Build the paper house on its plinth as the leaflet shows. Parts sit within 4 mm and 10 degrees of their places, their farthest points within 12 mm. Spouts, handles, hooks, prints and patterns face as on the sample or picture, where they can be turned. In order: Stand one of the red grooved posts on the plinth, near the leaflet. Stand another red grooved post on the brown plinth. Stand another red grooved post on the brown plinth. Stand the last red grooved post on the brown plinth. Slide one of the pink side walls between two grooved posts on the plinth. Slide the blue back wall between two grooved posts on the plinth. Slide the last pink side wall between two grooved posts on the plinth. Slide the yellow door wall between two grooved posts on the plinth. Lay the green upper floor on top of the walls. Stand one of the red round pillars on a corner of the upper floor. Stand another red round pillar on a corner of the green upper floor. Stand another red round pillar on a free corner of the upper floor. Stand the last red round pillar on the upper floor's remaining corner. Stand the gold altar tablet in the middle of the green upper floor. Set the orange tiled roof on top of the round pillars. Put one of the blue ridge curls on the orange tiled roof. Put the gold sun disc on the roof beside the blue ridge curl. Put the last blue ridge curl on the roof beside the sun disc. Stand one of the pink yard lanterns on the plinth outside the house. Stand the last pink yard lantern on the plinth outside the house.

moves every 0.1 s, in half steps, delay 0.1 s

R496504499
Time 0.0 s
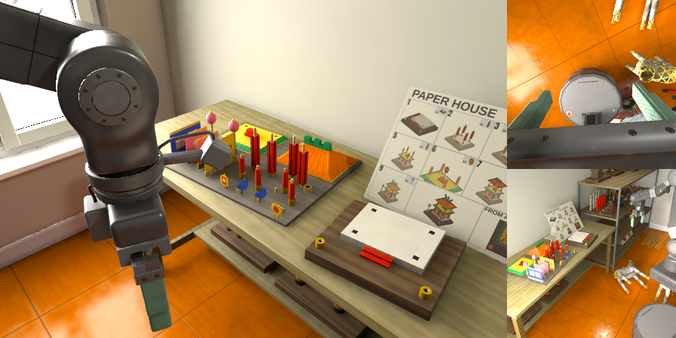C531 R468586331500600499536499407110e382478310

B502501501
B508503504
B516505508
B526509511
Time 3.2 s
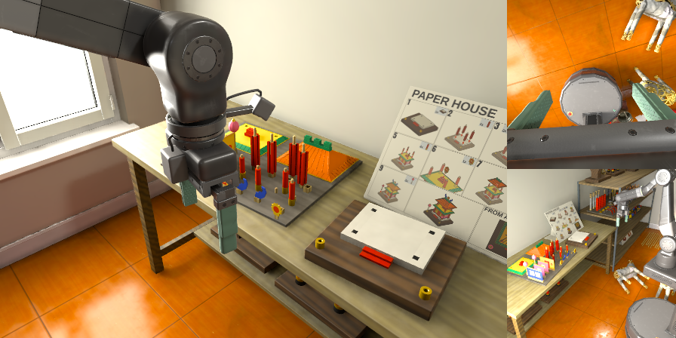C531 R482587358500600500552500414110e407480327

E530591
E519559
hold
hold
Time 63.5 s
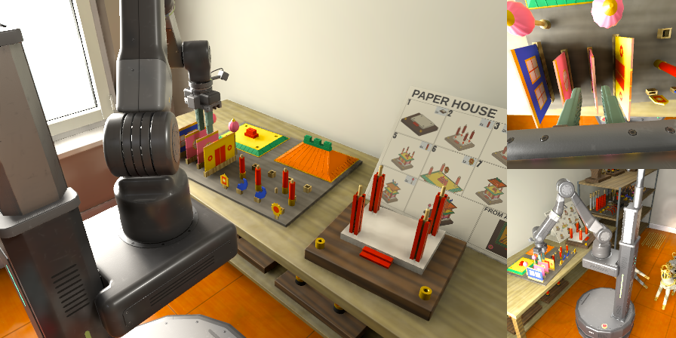C531 R460632529500600500576499435026e445497479

hold
hold
R502498496
hold
R502498496
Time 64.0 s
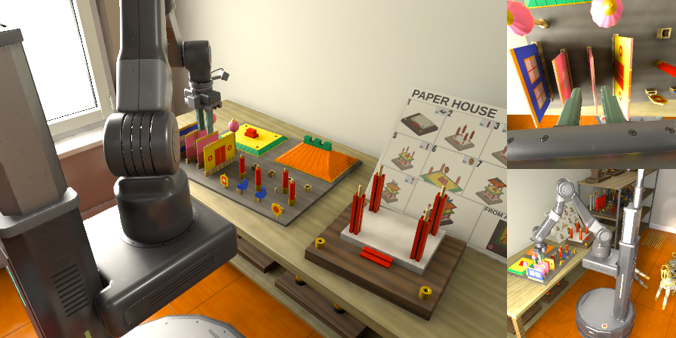C531 R460632528500600500576499435026e445497479

hold
hold
hold
R499510498
R500522500
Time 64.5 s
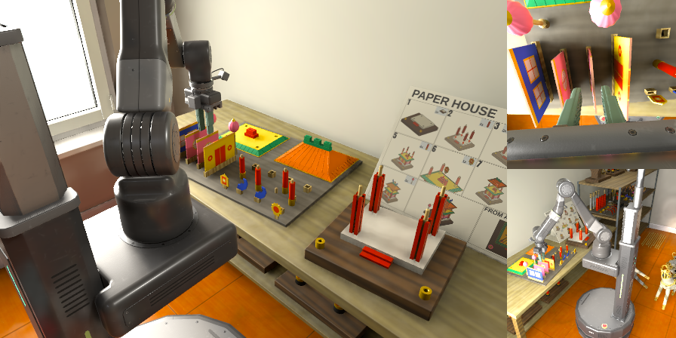C531 R460633528500600500576499435026e446498479

R500540500
R502552499
R500546497
R500530497
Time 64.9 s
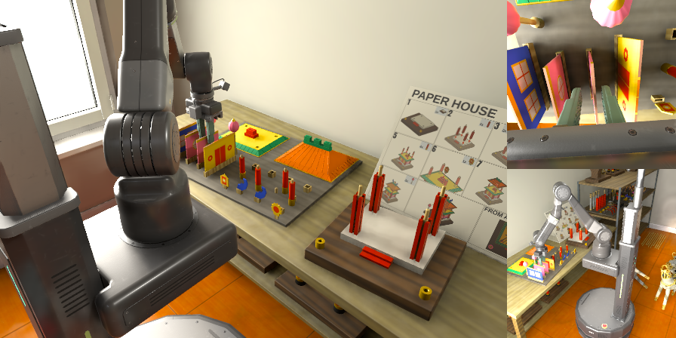C531 R461643528500600499576499435026e445503486

R500514497
hold
hold
R500498497501500502474
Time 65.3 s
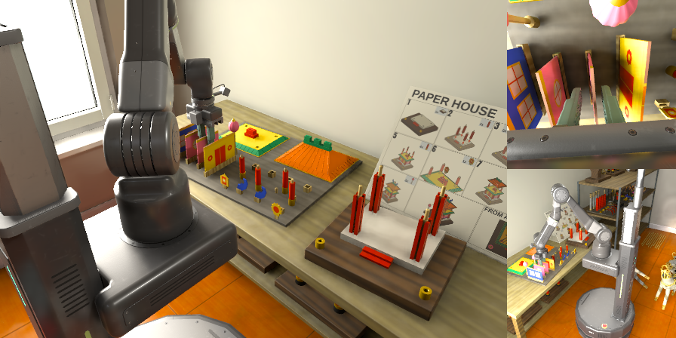C531 R461645528500600500576499435026e445505487

hold
hold
hold
hold
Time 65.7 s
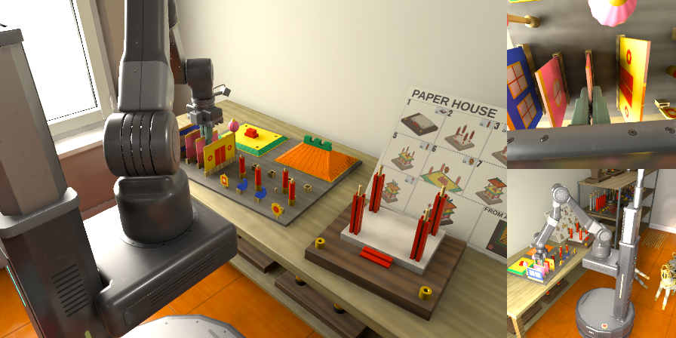C531 R461645528500600500576500435003e446504487

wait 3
R499484498
R500466500
R502438499
R500414497
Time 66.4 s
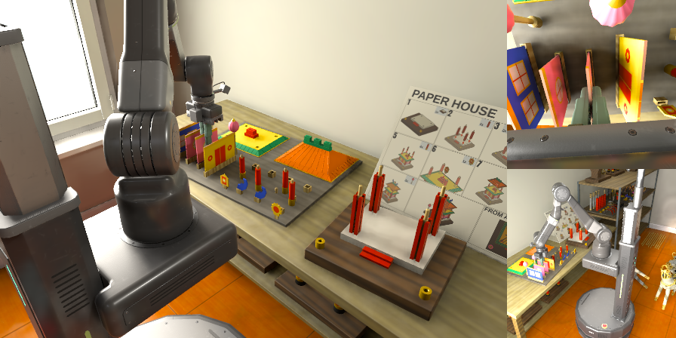C531 R460641528500600500576500435003e446502485

R500402497
R502406496
R517424483
R535442467
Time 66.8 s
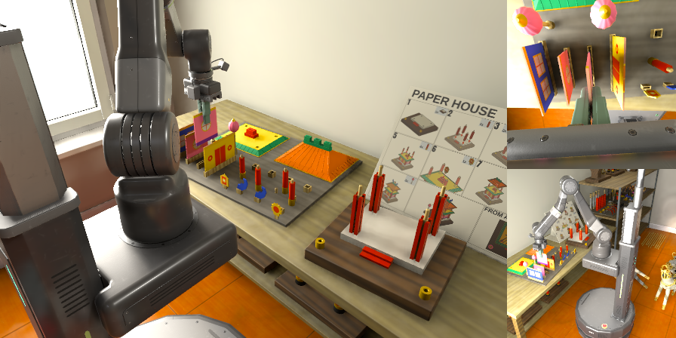C531 R461620528500600500576500435003e447490468

R558452450
R573458437
R579464429
R581468428499498498500
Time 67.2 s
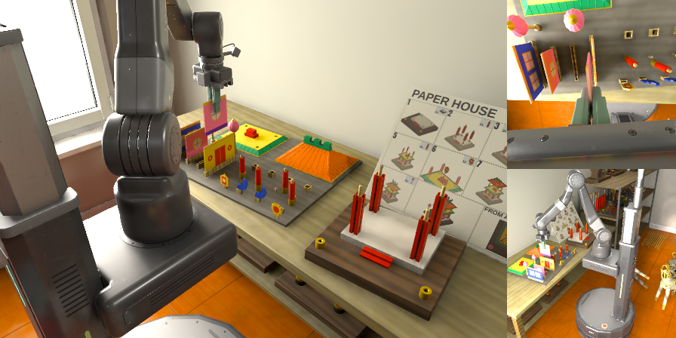C531 R472612519499600500576501435003e451486459

R583472427
R584474426
R586476427
R584478426
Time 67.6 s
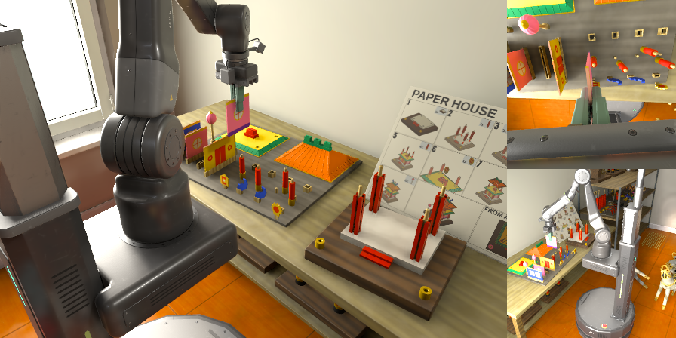C531 R489605504499600500577501436003e457481447

R584480426
R586480427
R586482427
R586482427
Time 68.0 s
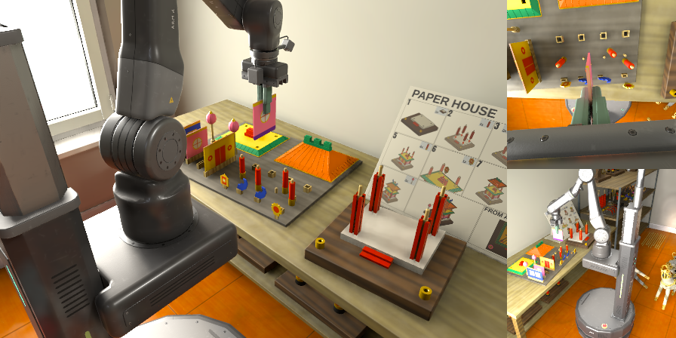C531 R509601486499600500577501436003e462479437

R586482427
R586484427
R587486426499498498500
R587488426
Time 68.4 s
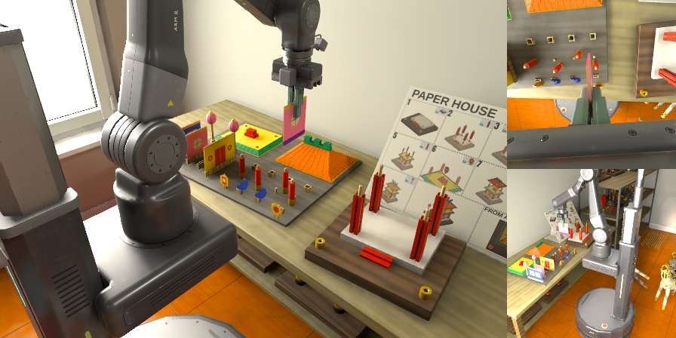C531 R527597471500600500577501436003e468479433

R584490426
R586490427
R587490426
R587492426
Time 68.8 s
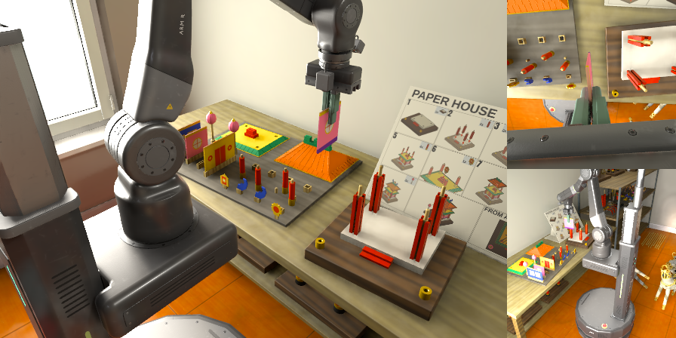C531 R546595455500600500577500436003e477481431

R586494427
R586496427
R584498426
R584500426
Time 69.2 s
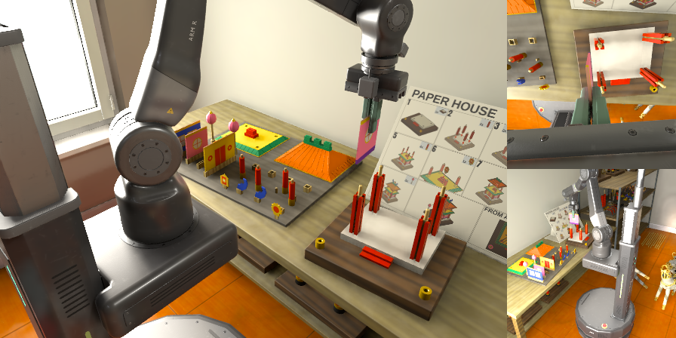C531 R562594441500600500577500436003e486484429

R584504426
R584510428500498500500
R576518434
R566524441
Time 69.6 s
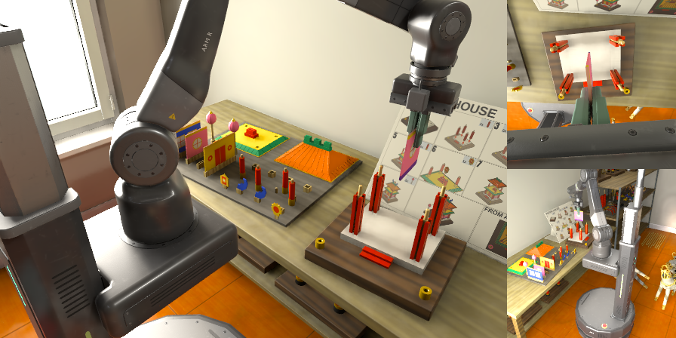C531 R580595425499600500578501437003e500490425

R543528461
R520526480
R504514495499500498500
hold
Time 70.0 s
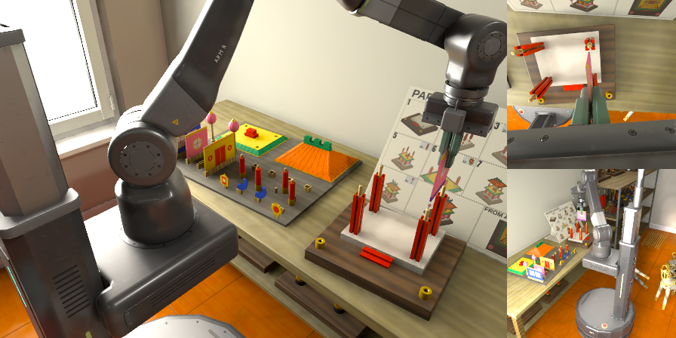C531 R591601416499600500578501437003e511497422

hold
hold
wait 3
R495498504
hold
